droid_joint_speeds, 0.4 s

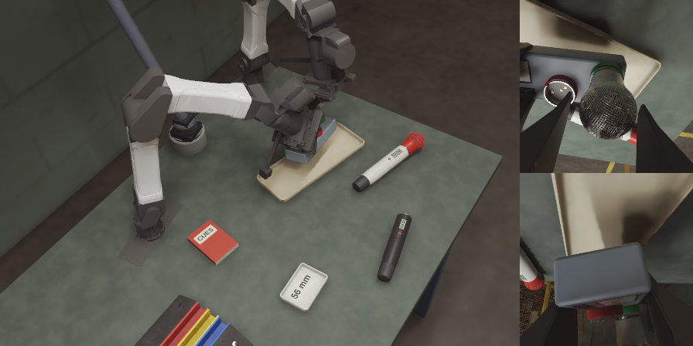R joints 46 9 108 27 75 -35, 339 18 939, 20 59 -78, -98 12 -16, 62. L joints 31 9 86 72 92 18, 333 126 1005, 20 -8 -98, 23 97 -3, 64. Camera 704 -859 1960, -32 57 -76, 91 42 -7

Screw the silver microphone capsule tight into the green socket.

[0.00, 0.00, 0.00, 0.00, 0.00, 0.00, 0.31, -0.22, -0.17, 0.22, -0.02, -0.01, 1.67, 0.15]
